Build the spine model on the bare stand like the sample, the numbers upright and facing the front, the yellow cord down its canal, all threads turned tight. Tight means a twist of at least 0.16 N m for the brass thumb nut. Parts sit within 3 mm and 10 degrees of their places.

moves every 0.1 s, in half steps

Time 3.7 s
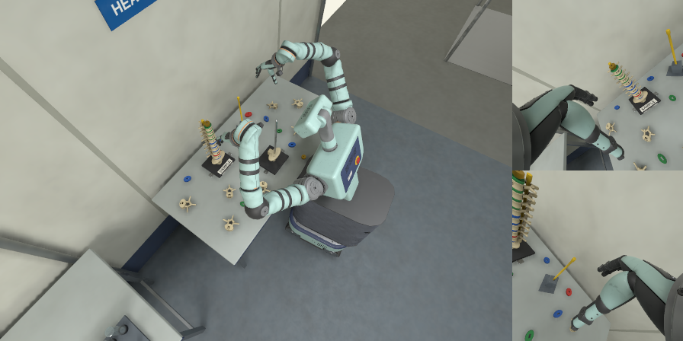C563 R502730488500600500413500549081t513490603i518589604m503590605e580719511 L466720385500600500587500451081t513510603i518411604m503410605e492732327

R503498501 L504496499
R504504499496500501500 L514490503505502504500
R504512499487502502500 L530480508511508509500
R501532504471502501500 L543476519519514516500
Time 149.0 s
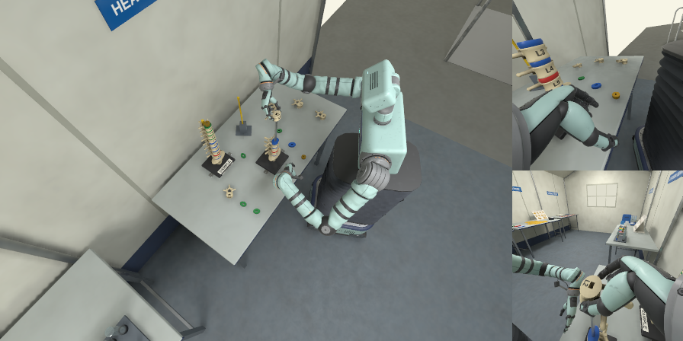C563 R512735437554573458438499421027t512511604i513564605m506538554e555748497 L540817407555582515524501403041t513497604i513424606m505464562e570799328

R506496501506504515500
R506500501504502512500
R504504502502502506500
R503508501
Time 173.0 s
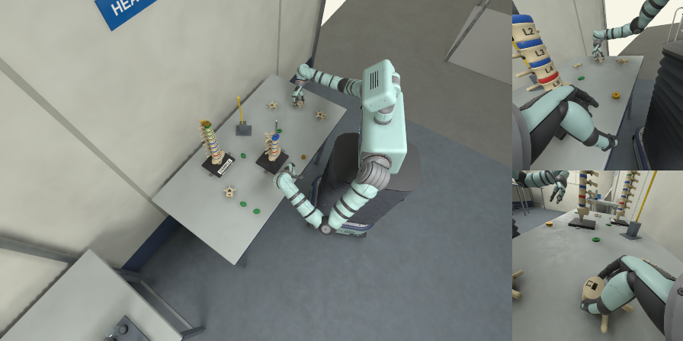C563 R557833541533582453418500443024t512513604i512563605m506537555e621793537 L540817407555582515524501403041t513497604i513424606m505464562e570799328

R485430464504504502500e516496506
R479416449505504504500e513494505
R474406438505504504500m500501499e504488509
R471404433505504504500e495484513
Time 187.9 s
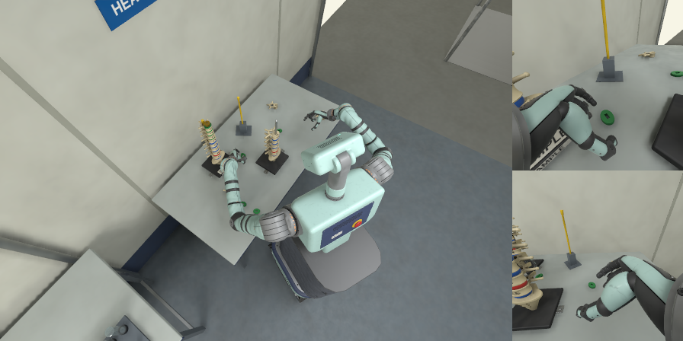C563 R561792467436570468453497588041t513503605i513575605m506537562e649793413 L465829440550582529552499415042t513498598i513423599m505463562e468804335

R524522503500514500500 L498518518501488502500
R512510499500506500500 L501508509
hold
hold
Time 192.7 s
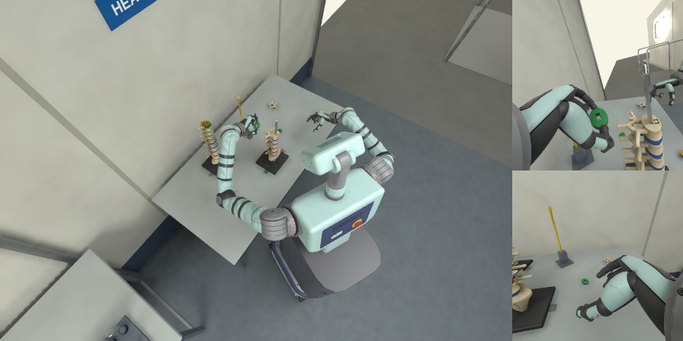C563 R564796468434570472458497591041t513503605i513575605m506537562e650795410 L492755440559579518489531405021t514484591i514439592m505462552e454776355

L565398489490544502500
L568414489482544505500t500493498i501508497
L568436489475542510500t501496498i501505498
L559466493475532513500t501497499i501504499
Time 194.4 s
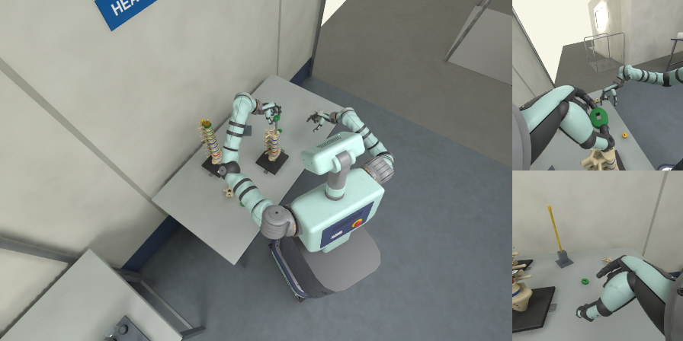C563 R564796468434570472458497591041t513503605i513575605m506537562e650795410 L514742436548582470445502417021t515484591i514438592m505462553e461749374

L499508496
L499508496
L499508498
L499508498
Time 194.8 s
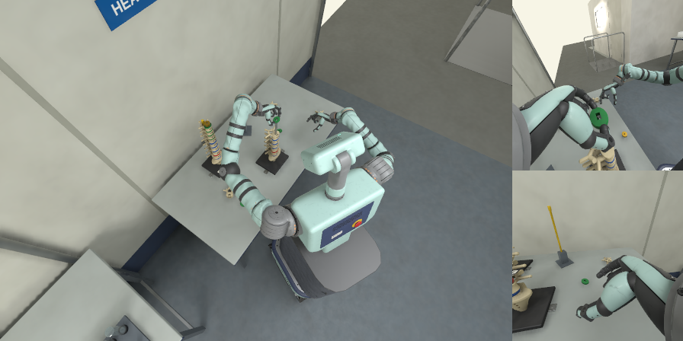C563 R564796468434570472458497591041t513503605i513575605m506537562e650795410 L514744436548582470445502417021t515484591i514438592m505462553e461751373

L499508496
L499508496
L499508496
L501506497
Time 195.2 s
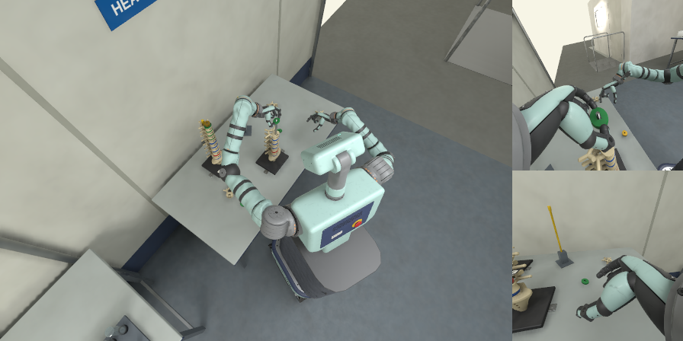C563 R564796468434570472458497591041t513503605i513575605m506537562e650795410 L514746436548582470445502417021t515484591i514438592m505462553e461753373

L499502498
hold
hold
L499520496e507522500
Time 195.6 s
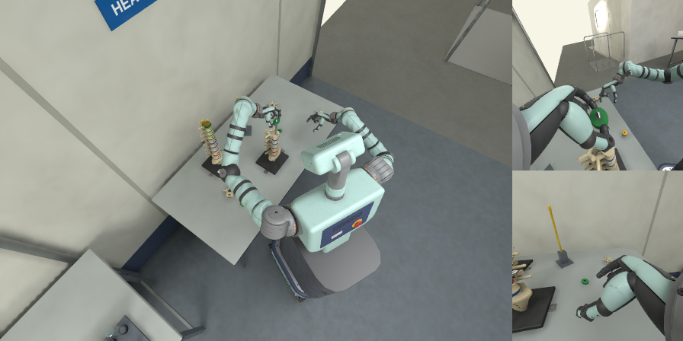C563 R564796468434570472458497591041t513503605i513575605m506537562e650795410 L514747436548582470445502417021t515484591i514438592m505462553e461753373

L499546496
L501566497
L499576498
L498570497
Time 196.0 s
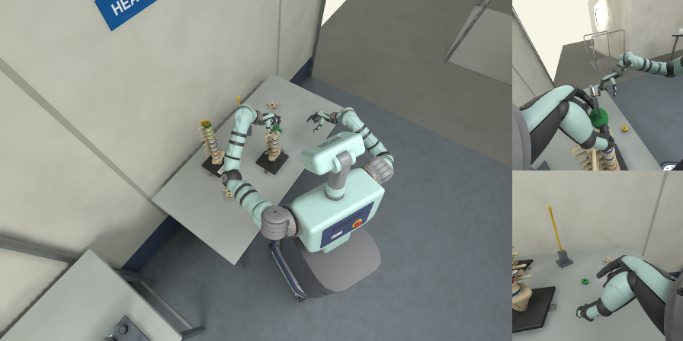C563 R564796468434570472458497591041t513503605i513575605m506537562e650795410 L513761436549582470445502417021t515484591i514438592m505462553e462764370

L499554496
L501536497
L501520497
hold
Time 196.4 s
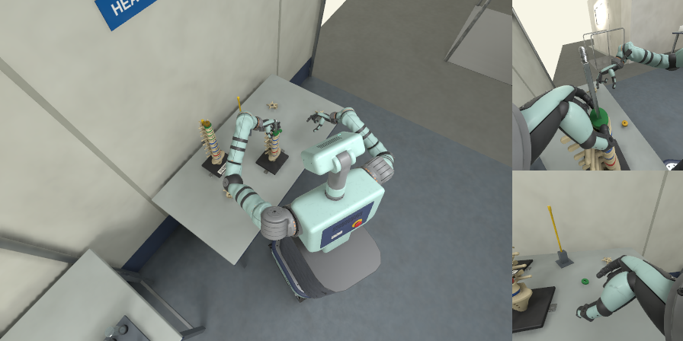C563 R564796468434570472458497591041t513503605i513575605m506537562e650795410 L514770436549582470445502417021t515484591i514438592m505462553e462770368

L498500497
Li501506498
Lt500496499i501507497
L499498498t500495499i501508497m500500499
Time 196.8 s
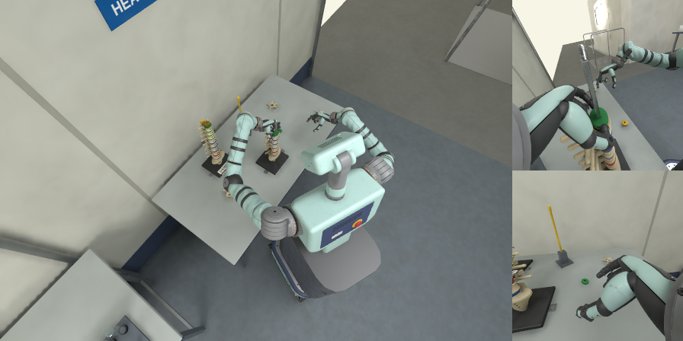C563 R564796468434570472458497591041t513503605i513575605m506537562e650795410 L514770436548582470445502417021t515484590i514439591m505462553e462770368

hold
Lt499494499
L499496496
hold
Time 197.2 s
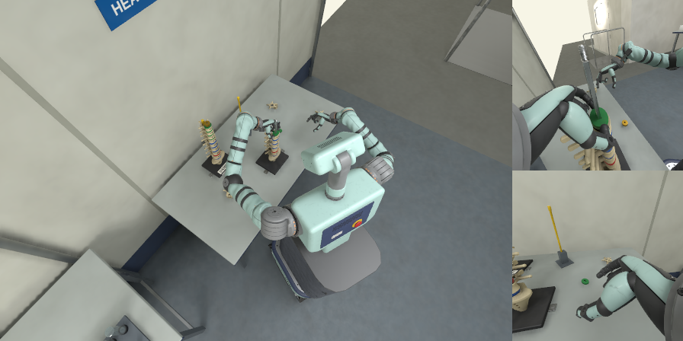C563 R564796468434570472458497591041t513503605i513575605m506537562e650795410 L514770436548582470445502417021t515484591i514439591m505462552e462769368

L499498498
hold
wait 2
R506504505500510500500t500502500i500498500 Lt500496499i501506498
R516512516501520497500i500497500 Lt500499500i500502500
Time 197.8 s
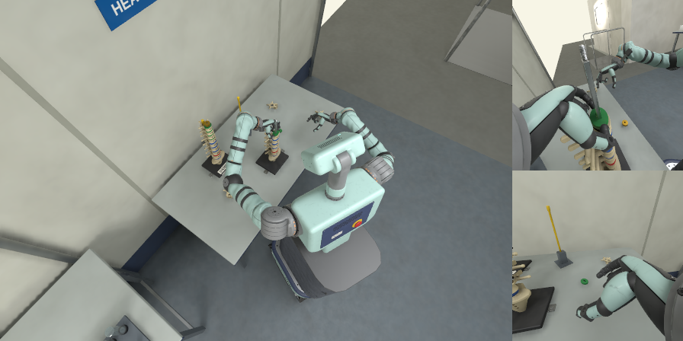C563 R564796468434570473459497591041t513503605i513575605m506537562e650795409 L513770436548582470445502417021t515484591i514439591m505462552e463769368

R524522525501530497500t500508500i500491500m500500498 Lt500501500i500499500
R531528534499538498500t500500499i500499500m499500500 L499496498i500499500
R541536542499548498500t500499500i500502500 L491484501t499502500i500498500
R549542549499556498500t500497500m500500501e472540466 L481472504501500497500t499503500i500498500
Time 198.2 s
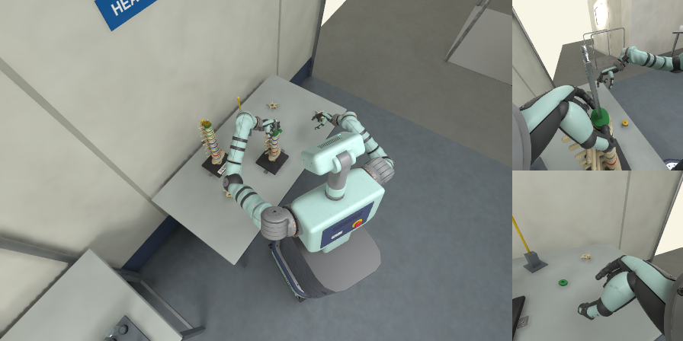C563 R571803477430571492488499599036t513506604i513572605m505537562e650799404 L513769437548582470445502417023t515485591i514437591m505462552e462768368

R552544554499560498500t500499500e457544466 L461460496501494487500t499506500i499494500m500500502
R552544554499560498500 L440460481500488478500t499507502i499492502m500501505
R552542554501560497500 L424474453503478469500t499505502
R550542555502560499500 L417496429504468463500m500500505
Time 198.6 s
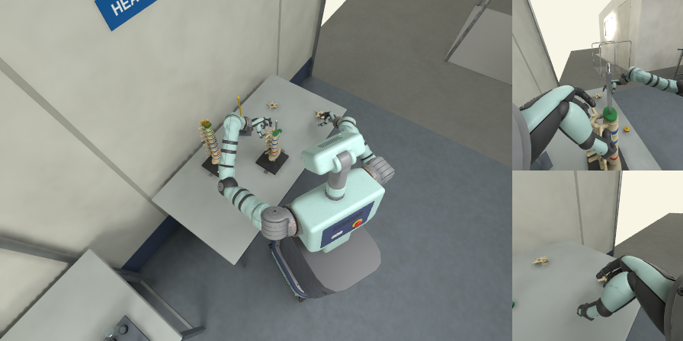C563 R582812489432571519526500596038t513505604i513574605m505537562e641808397 L504762435559576474451508413032t514491592i513430593m505463556e455770361

R550542555500560500500 L421518411504464463500t499501501m500500505e465592376
R548542552500556500500 L434536405504462468500e488600363
R540538548502548499500 L446552404503460473500m500501503e507594356
R531534542502538499500 L457560403504462478500m500500502e530588353
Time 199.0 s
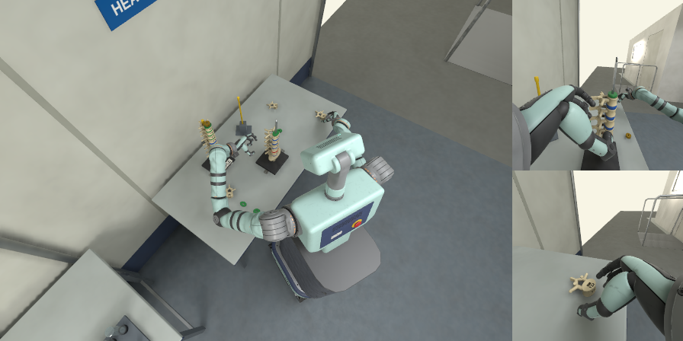C563 R594823503447571547566500575038t513505604i513574605m505537562e627812397 L487769414582557501486522403035t513493593i513428593m505463561e451791331

R520528532500526500500 L466566402505462482500m500500501e551580355
R510520522500516500500 L470570404504462485500e570570359
R504510512 L477572407503462486500e589558368
L482576408502464489500e607548377
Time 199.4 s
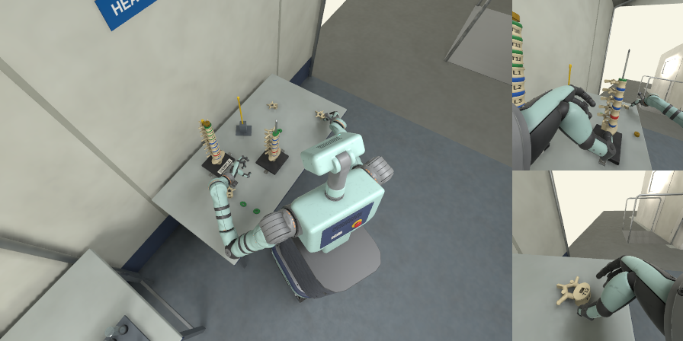C563 R597828509453571553575500566038t513505604i513574605m505537562e622812400 L480784394584546528517525405035t513493593i513428593m505463562e466806299

L485578408502464492500e621536390
R502496499 L489580410502464492500
L490582412500464493500
L494582414498464494500
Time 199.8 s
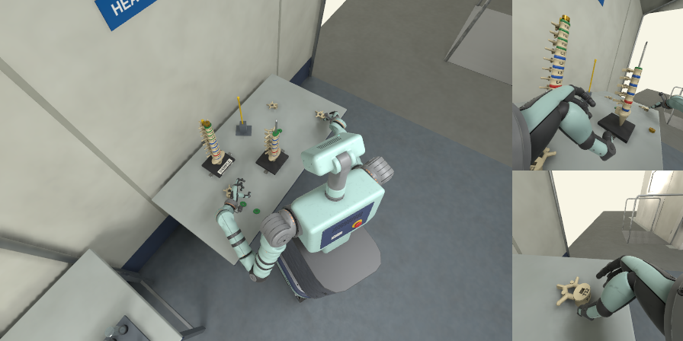C563 R597828509453571553575500566038t513505604i513574605m505537562e622812400 L476801376576541551544525414035t513493593i513428593m505463562e495811277

L496582417498464494500e618478435
L500578422499466496500e590462433
L501564434498472497500e561460443
L501552448496478498500e539466458
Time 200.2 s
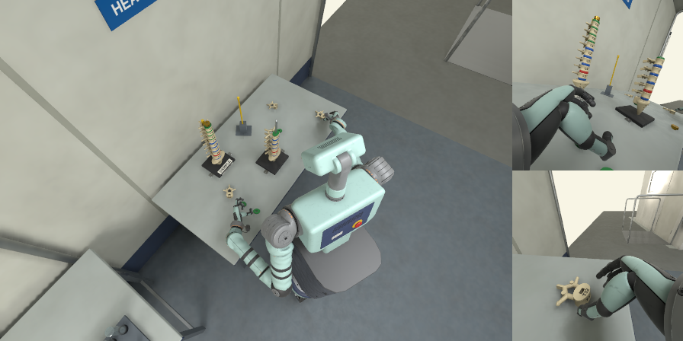C563 R597828509453571553575500566038t513505604i513574605m505537562e622811400 L476816361564539567564522426035t513493593i513428593m505463562e516805264

L502538464496484498500e522474468
L503524476499490498500e508482477
L501510487
hold
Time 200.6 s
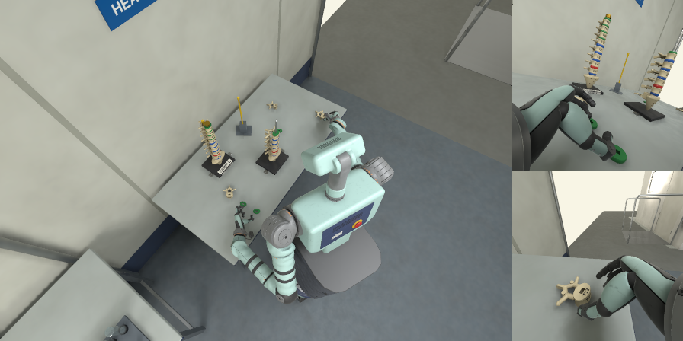C563 R597828509453571553575500566038t513505604i513574605m505537562e622812400 L476824355557539573572521433035t513493593i513428593m505463562e519800259

hold
L501498497
hold
hold
R502498499
L502498499
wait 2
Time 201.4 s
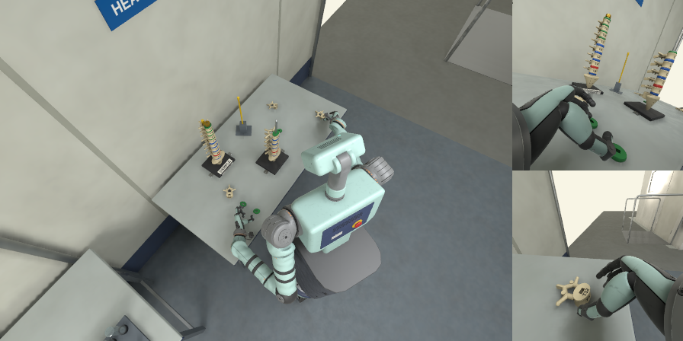C563 R597828509453571553575500566038t513505604i513574605m505537562e622812400 L476824354557539573571520433035t513493593i513428593m505463562e519800258

R496510508t500504500i500498500
R491522518t500506500i500495500
R490528521
R490528521t500505500i500495500
